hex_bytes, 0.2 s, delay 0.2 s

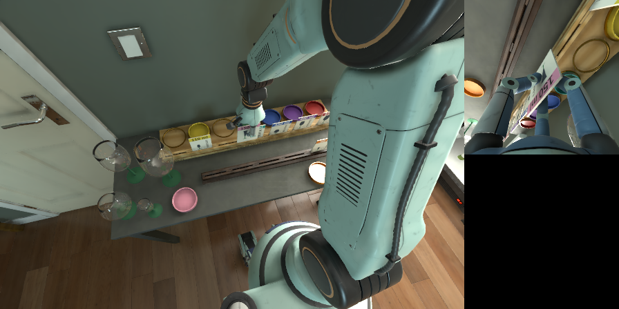R 60 573 398, 1 100 -1, -24 1 97, 0, tips 0 -7 146, 6 5 145, -4 5 145. Base. Head -14 62. Camera 717, 0 88 47, 100 0 0

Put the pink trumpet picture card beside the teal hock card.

8DB8B57F4800800800AE1800800800800800800800800800800800800800800
